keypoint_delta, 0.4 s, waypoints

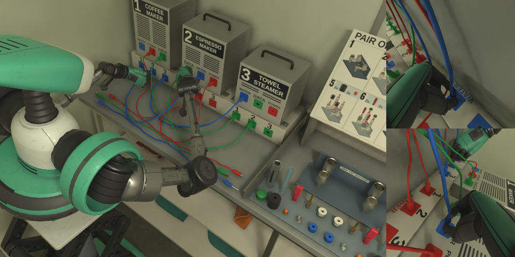R 40 841 1122, 59 40 70, -79 13 60, 2, tips 15 36 124, 16 60 125, 7 45 63, -10 43 56, -22 42 51. L -177 947 1279, 37 34 86, -79 -38 49, 3, tips 12 -33 125, 16 -57 126, 6 -45 63, -10 -43 56, -22 -42 51. Base. Camera 983, 3 71 71, 100 -4 0

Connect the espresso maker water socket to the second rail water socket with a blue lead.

R512494507489514502496512496t501515495i502485495m500500500r500500499l501499501 L503497511509507493501504496t504481494i503518493m500501500r500500500l500500500 B500500500
